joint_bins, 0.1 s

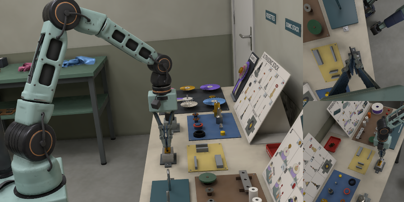R joints -34 23 -20 108 10 51 -64, 462 134 89, -1 0 -100, -96 30 0, 2. Torso joints 273. Base. Camera 131 -1048 646, 23 92 -31, 96 -27 -10

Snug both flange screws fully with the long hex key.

131 131 131 126 128 128 116 0 128 128 128 128
